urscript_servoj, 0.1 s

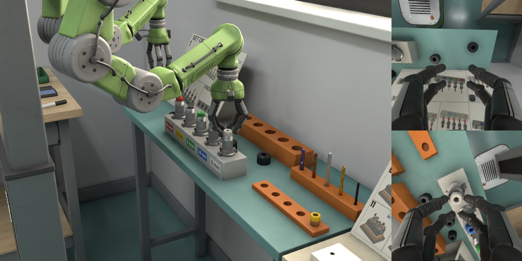R joints -15 -27 67 69 125 141 -18, 431 -105 134, 0 0 -100, -92 38 0, 28, tips 18 -23 146, 18 22 147, -18 11 147, -18 -10 147. L joints 32 -12 71 55 62 -149 -61, 441 423 187, 1 0 -100, 0 100 0, 42, tips 18 29 146, 18 -29 147, -18 -29 146, -18 29 146. Torso joints 845. Base. Camera -199 -1179 655, 41 83 -39, 89 -45 -1
servoj([-0.2591, -0.4675, 1.1745, 1.2071, 2.1804, 2.4651, -0.3074]) # right
rq_move(198) # right
set_thumb([0.018, -0.023, 0.146]) # right
set_index([0.018, 0.022, 0.147]) # right
set_middle([-0.018, 0.011, 0.147]) # right
set_ring([-0.018, -0.010, 0.147]) # right
servoj([0.5627, -0.2055, 1.2322, 0.9559, 1.0753, -2.6031, -1.0593]) # left
rq_move(170) # left
set_thumb([0.018, 0.029, 0.146]) # left
set_index([0.018, -0.029, 0.147]) # left
set_middle([-0.018, -0.029, 0.146]) # left
set_ring([-0.018, 0.029, 0.146]) # left
set_torso([0.845])
set_base([0.000, 0.000, 0.0000])

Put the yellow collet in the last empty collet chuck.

rq_move(182) # right
set_thumb([0.018, -0.026, 0.146]) # right
set_index([0.018, 0.026, 0.147]) # right
set_middle([-0.018, 0.023, 0.147]) # right
set_ring([-0.018, -0.023, 0.147]) # right
rq_move(171) # left
set_thumb([0.019, 0.030, 0.147]) # left
set_middle([-0.018, -0.028, 0.146]) # left
set_base([0.000, 0.000, 0.0003])
